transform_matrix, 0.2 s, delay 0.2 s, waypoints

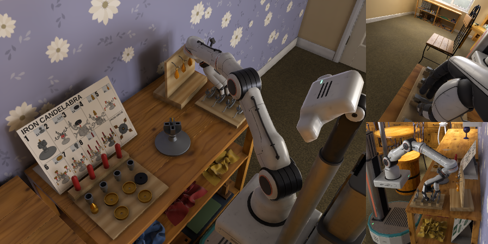R 546 -396 61, -4 -29 -96, -100 -2 5, 20, tips 21 46 177, 34 87 178, 9 87 178, -14 57 94, -30 55 85. Base. Camera -103 727 1154, 44 -53 -72, -76 -65 1
matrix: 0.037 -0.999 -0.038 0.546 -0.958 -0.025 -0.286 -0.396 0.285 0.047 -0.957 0.061; gripper: 0.020; thumb: 0.021 0.046 0.177; index: 0.034 0.087 0.178; middle: 0.009 0.087 0.178; ring: -0.014 0.057 0.094; little: -0.030 0.055 0.085
base: 0.000 0.000 0.000

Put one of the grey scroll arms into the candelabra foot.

matrix: 0.040 -0.999 -0.029 0.546 -0.959 -0.030 -0.280 -0.395 0.279 0.039 -0.960 0.059; gripper: 0.014; thumb: 0.021 0.050 0.177; index: 0.034 0.084 0.178; middle: 0.009 0.083 0.178
